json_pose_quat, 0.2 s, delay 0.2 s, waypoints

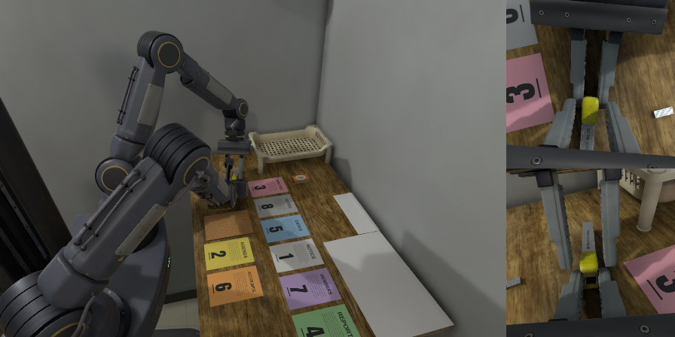R 358 344 935, 12 87 -47, 99 -14 0, 16. L 360 363 958, -6 -41 -91, -99 15 0, 32. Base. Camera 406 -495 1572, 2 82 -57, 100 -4 -3
{"right": {"position": [0.358, 0.344, 0.935], "rotation": [0.338, -0.648, -0.561, -0.389], "gripper": 0.016}, "left": {"position": [0.360, 0.363, 0.958], "rotation": [0.162, 0.636, -0.741, 0.140], "gripper": 0.032}, "base": [0.000, 0.000, 0.000]}

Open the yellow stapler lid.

{"right": {"rotation": [0.338, -0.645, -0.564, -0.389], "gripper": 0.012}, "left": {"rotation": [0.161, 0.639, -0.738, 0.145], "gripper": 0.029}}
